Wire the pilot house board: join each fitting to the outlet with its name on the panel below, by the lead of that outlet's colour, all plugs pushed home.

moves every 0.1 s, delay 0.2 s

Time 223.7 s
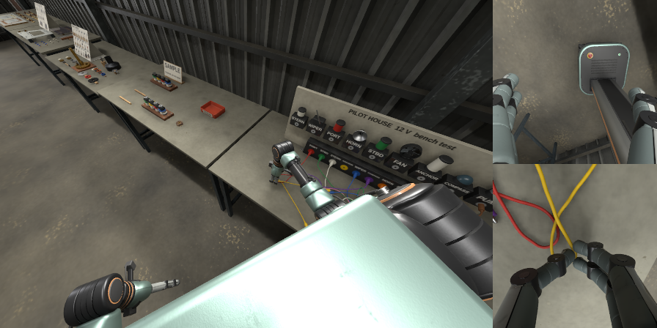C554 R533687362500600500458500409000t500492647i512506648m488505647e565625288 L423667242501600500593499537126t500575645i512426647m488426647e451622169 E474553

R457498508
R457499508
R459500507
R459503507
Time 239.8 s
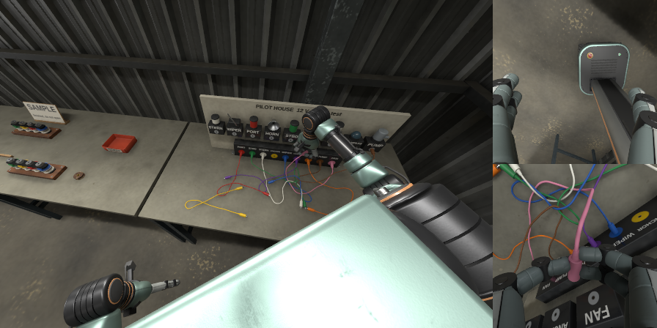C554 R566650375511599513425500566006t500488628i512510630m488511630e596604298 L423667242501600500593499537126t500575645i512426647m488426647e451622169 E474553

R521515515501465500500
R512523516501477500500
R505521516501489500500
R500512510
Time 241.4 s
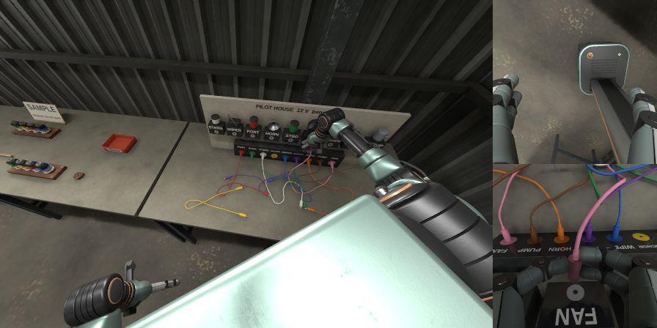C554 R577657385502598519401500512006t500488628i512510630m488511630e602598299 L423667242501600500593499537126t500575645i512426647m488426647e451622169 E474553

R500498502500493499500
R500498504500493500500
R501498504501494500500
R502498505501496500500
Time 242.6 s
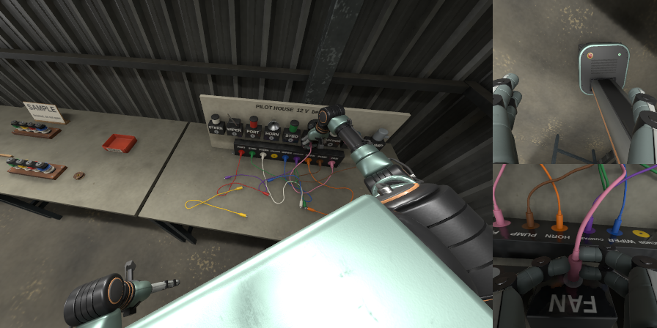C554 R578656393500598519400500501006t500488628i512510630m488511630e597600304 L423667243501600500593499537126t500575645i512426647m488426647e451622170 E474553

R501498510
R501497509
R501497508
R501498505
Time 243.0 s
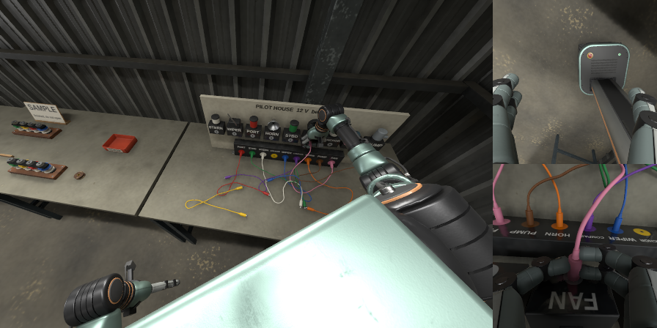C554 R578656395500598518400500501006t500488628i512510630m488511630e594601307 L423667243501600501593499537126t500575645i512426647m488426647e451622171 E474553

R500498501
R500498499
R499499498
R499499497
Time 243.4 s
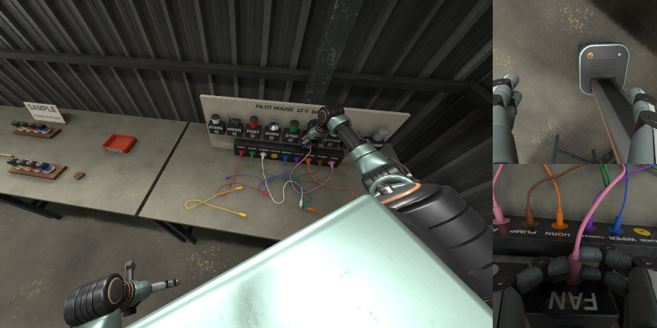C554 R578656394500598519400500501006t500488628i512510630m488511630e595600305 L423667243501600500593499537126t500575645i512426647m488426647e451622170 E474553

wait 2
Ri500479486
Rt500517488i500486491m500486491
Rt500503497i500500497m500499498
Rt500492501i500510500m500509500
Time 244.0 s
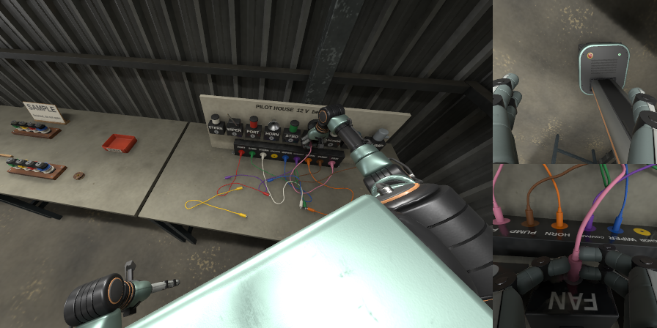C554 R578656393500598519400500501006t500488628i512510630m488511630e596600304 L423667242501600500593499537126t500575645i512426647m488426647e451622169 E474553

Rt500490502i500511500m500511501
Rt500490502i500510501m500511501
R500498499t500495500i500504500m500505500
Rt500499500m500501500
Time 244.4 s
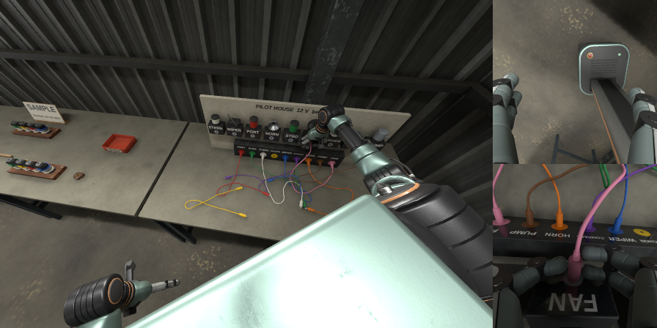C554 R578657393500598519400500501019t500481629i512517630m488517630e596600304 L423667242501600500593499537126t500575645i512426647m488426647e451622169 E474553

R500496498t500501500m500499500
R499486492
R496475483500499500500
R486473474500493500500
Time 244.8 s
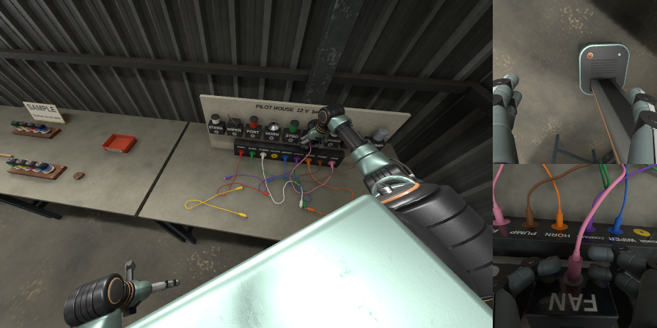C554 R578656393500598519400500501028t500477630i512522630m488522630e597600304 L423667242501600500593499537126t500575645i512426647m488426647e451622169 E474553

R473478469499485500500
R457487474499478500500
R445496482499475500500
R438503487499471500500
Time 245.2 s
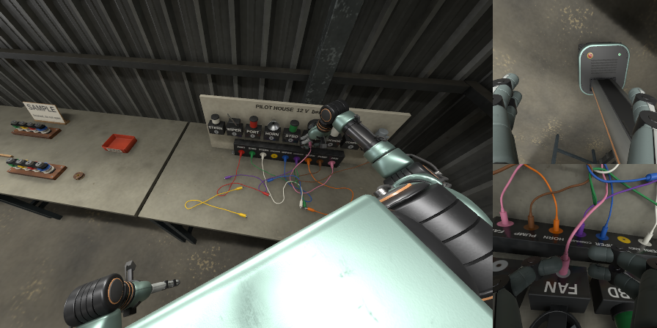C554 R572647383499598519400500490027t500478630i512522630m488521631e606593300 L423667242501600500593499537126t500575645i512426647m488426647e451622169 E474553

R440508489499469500500
R442514489499467500500
R444520488499466500500
R445524487499465499500
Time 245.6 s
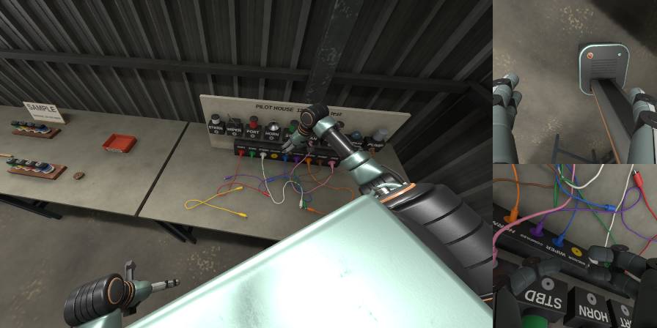C554 R548648377491598516413500451027t500478630i512522630m488521631e592607300 L423667242501600500593499537126t500575645i512426647m488426647e451622169 E474553

R446525487500465499500
R446526488500466499500
R445527488500466499500
R445526489500468500500
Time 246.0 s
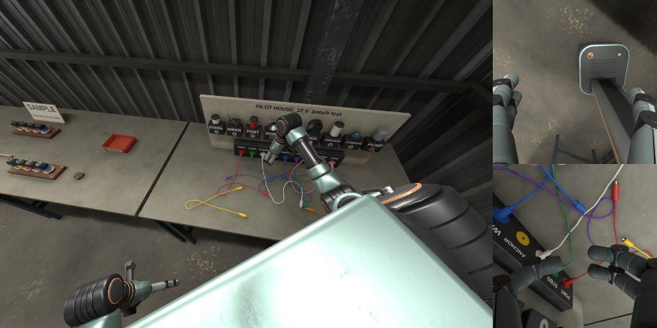C554 R525658372486599508447500415027t500478630i512522630m488521631e567620298 L423667242501600500593499537126t500575645i512426647m488426647e451622169 E474553

R446525488500470500500
R449524489500475499500
R453522489500479499500
R462518491501485500500
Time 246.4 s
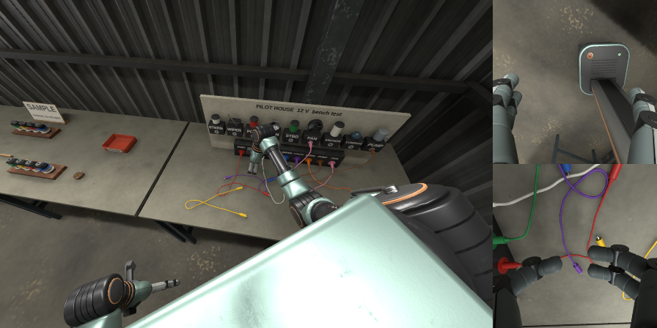C554 R501670366485599501492499400027t500478630i512522630m488521631e544624295 L423667242501600500593499537126t500575645i512426647m488426647e452622169 E474553

R473513493501490500500
R486506496
hold
R501499500500500501500
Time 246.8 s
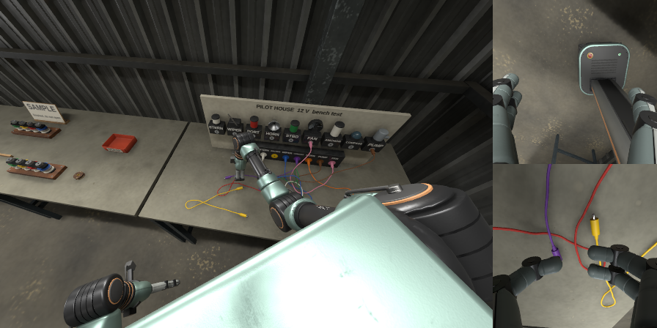C554 R485678363486599497516499401027t500478630i512522630m488521631e530622294 L423667242501600500593499537126t500575645i512426647m488426647e452622169 E474553

hold
hold
hold
hold
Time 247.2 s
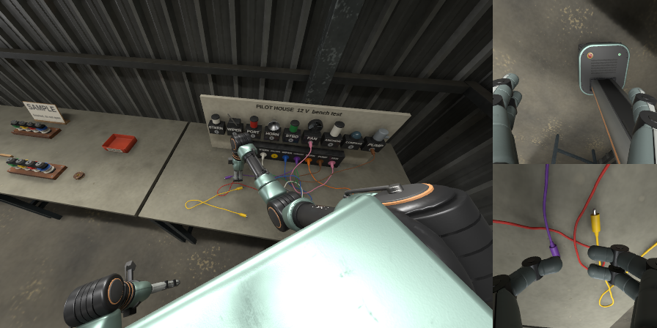C554 R483678362486599497517499402027t500478630i512522630m488521631e529621294 L423667242501600500593499537126t500575645i512426647m488426647e451622169 E474553

R502500500
hold
hold
hold
B502498505
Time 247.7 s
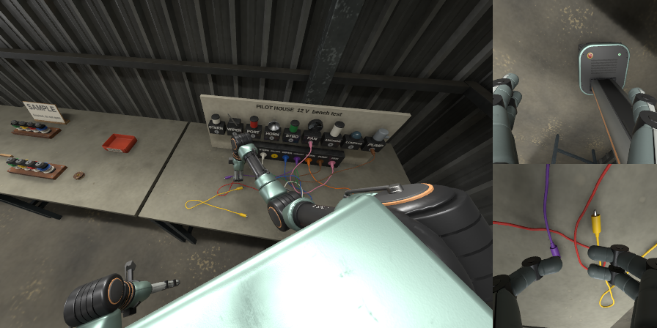C554 R484679363486599497517499401027t500478630i512522630m488521631e529621294 L423667242501600500593499537126t500575645i512426647m488426647e451622169 E474553

B508492519
R501499500 B516485534
B520482541
B518484536
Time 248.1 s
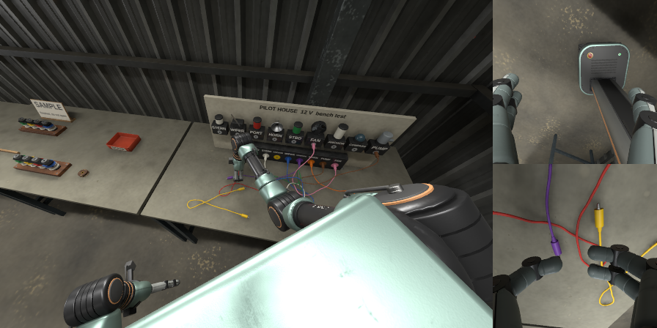C554 R484678364486599497517500401027t500478630i512522630m488521631e530622294 L423667243502600501593498537126t500575645i512426647m488426647e451622171 E474553

B510492520
hold
hold
hold
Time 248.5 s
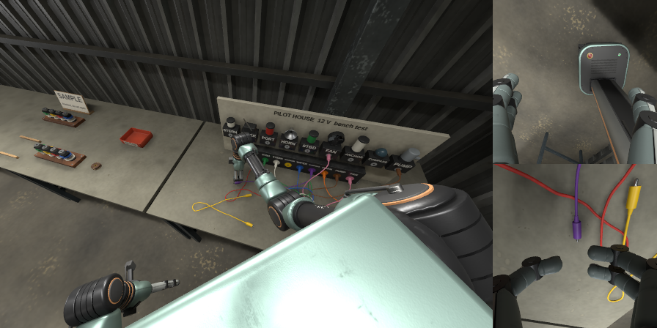C554 R484679361485599496517499401027t500478630i512522630m488521631e528621291 L423667241501600500593499537126t500575645i512426647m488426647e451622166 E474553

hold
hold
hold
hold
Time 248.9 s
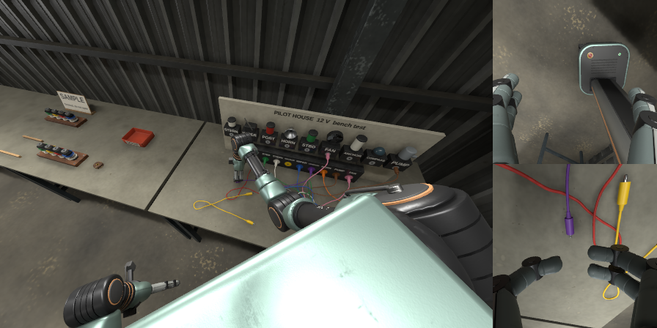C554 R484678363486599497517500401027t500478630i512522630m488521631e530622296 L423667243501600501593498537126t500575645i512426647m488426647e452622171 E474553

hold
hold
R503510498501500498500
R505523500501499496500
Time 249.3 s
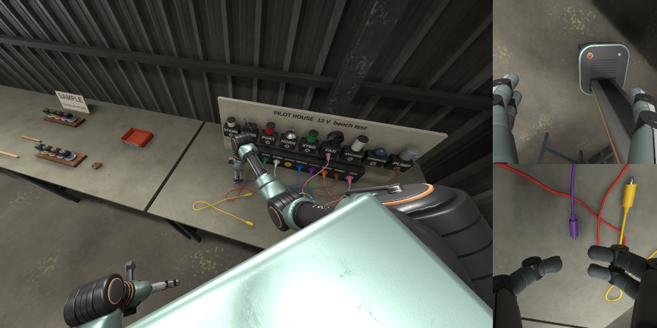C554 R484679363486599497517499401027t500478630i512522630m488521631e529621293 L423667242501600500593499537126t500575645i512426647m488426647e451622169 E474553

R506534501501499494500
R506537501502499493500
R504533500502500495500
R502525499
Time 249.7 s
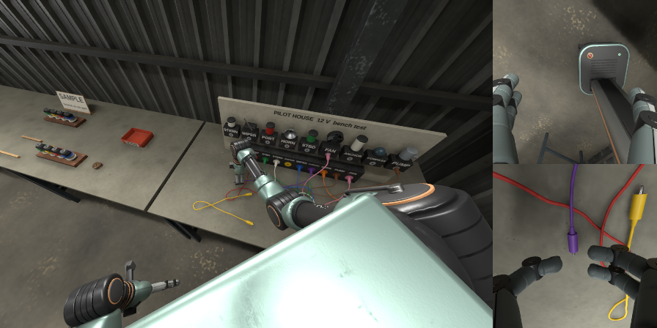C554 R486689363492600498518500402027t500478630i512522630m488521631e528621295 L423667242501600500593499537126t500575645i512426647m488426647e451622169 E474553

R501515499
R501507499500500500500t500504500i500496500m500496500
R501502499i500495500m500495500
Rt500504500m500495500
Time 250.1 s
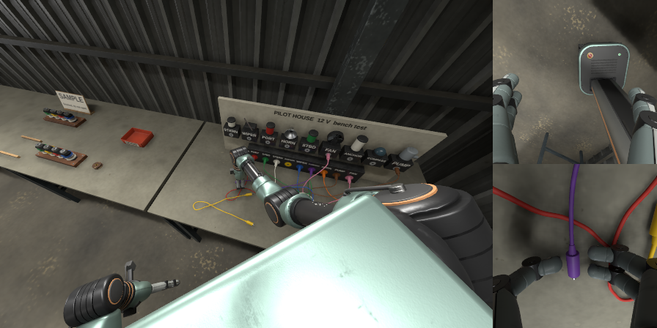C554 R487699363495600499518500402027t500478630i512521630m488521631e527619297 L423667242501600500593499537126t500575645i512426647m488426647e452622169 E474553

Rt500503500i500495500m500495500
Rt500503500i500495500m500495500
Rt500503500i500495500m500495500
Rt500503500i500495500m500495500
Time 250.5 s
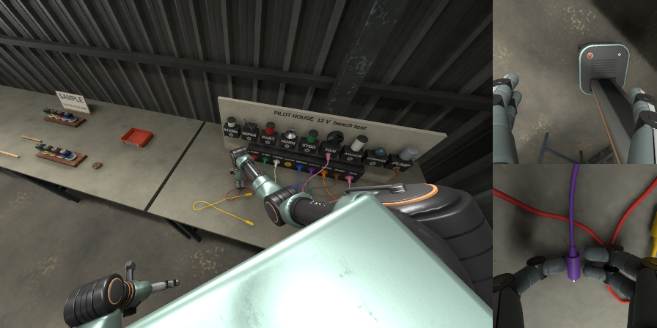C554 R487700363496600499518500402016t500483630i512516631m488515631e527619297 L423667242501600500593499537126t500575645i512426647m488426647e451622169 E474553

Rt500499500i500495500m500499500
Ri500498500m500501500
Rt500510494i500492496m500492496
Rt500520486i500485490m500484490
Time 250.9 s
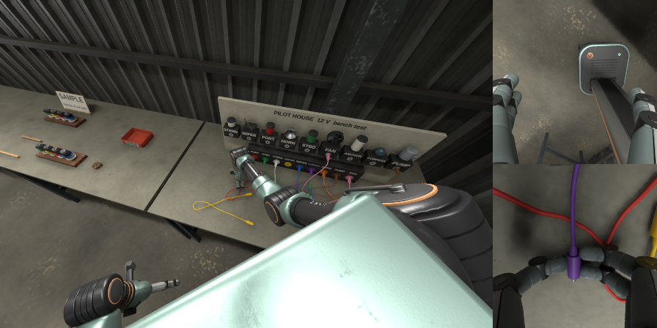C554 R487699363496600499518500402012t500483630i512512631m488512631e526619297 L423667242501600500593499537126t500575645i512426647m488426647e451622169 E474553

Rt500522484i500482488m500481488
Rt500518487i500484490m500484490
R500496500t500517489i500486492m500485492
R500491500i500485492
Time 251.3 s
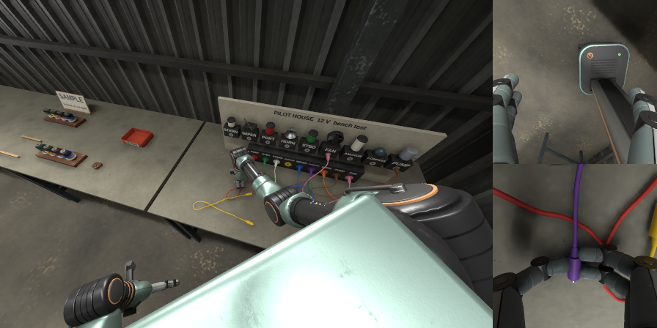C554 R487700363496600499518500402007t500487629i512511630m488511630e527619297 L423667242501600500593499537126t500575645i512426647m488426647e451622169 E474553

R500485499m500484491
R501480498
R501472499
R503464500500502500500
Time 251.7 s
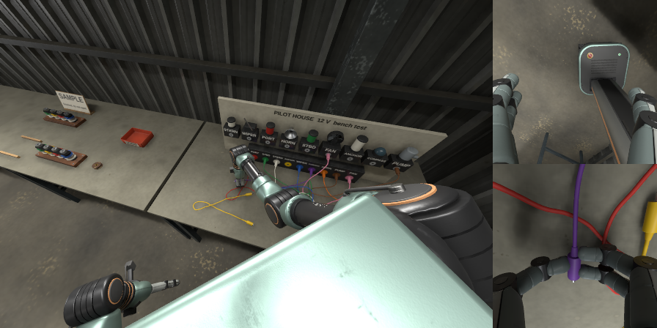C554 R487695363495600499518500402007t500487629i512511630m488511630e527620296 L423667242501600500593499537126t500575645i512426647m488426647e452622169 E474553

R514457501500511500500
R528456502500520501500t500520486i500483490m500482489
R543460503500529502500t500522484i500481488m500481488
R553467504500536502500t500524481i500480486m500479486
